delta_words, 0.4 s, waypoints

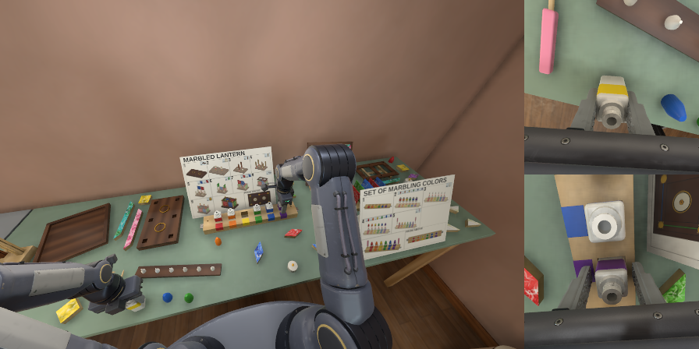R 95 684 521, 0 100 0, -21 0 98, 48. L -415 689 140, 0 100 0, 92 0 39, 31. Base. Camera 734, 0 67 74, 100 0 0

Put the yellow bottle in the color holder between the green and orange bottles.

R right 6 up 85 near 18 tipaway 0 L right 58 up 89 away 81 cw 6 close 6 B500500500
